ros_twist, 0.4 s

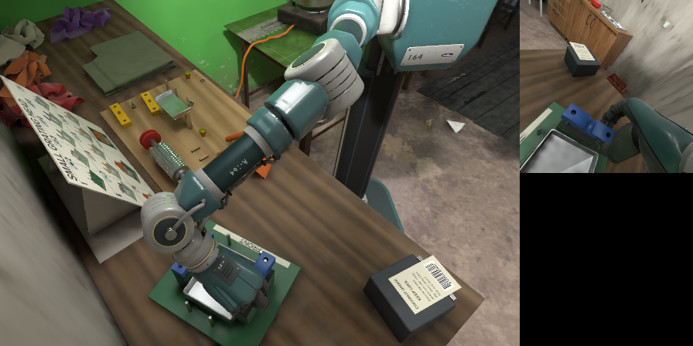R 583 -457 920, -6 3 -100, 57 82 -1, 23, tips 16 28 124, 24 66 125, 7 65 125, -10 43 56, -22 42 51. Base. Camera 837 -439 1556, -64 4 -77, 8 100 -2

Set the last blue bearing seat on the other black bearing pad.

twist: {linear: {x: -0.002, y: 0.001, z: -0.015}, angular: {x: 0.00, y: 0.00, z: 0.00}}
gripper: {position: 0.008}
thumb: {thumb_x: 0.000, thumb_y: 0.000, thumb_z: 0.000}
index: {index_x: 0.000, index_y: 0.000, index_z: 0.000}
middle: {middle_x: 0.000, middle_y: 0.000, middle_z: 0.000}
ring: {ring_x: 0.000, ring_y: 0.000, ring_z: 0.000}
little: {little_x: 0.000, little_y: 0.000, little_z: 0.000}
cmd_vel: {linear: {x: 0.000, y: 0.000}, angular: {z: 0.000}}
